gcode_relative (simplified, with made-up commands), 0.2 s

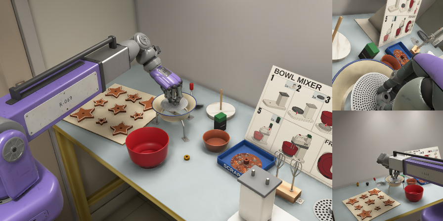R 675 41 978, 2 -4 -100, 24 -97 4, 8, tips 15 36 122, 24 60 122, 5 58 123, -8 28 64, -17 31 56. Base. Camera -107 -759 1683, 57 61 -56, 71 -71 -5

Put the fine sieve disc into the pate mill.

G91 G1 X-0.4 Y0.5 Z-12.5 A0.0 B0.0 C0.0 S0.0
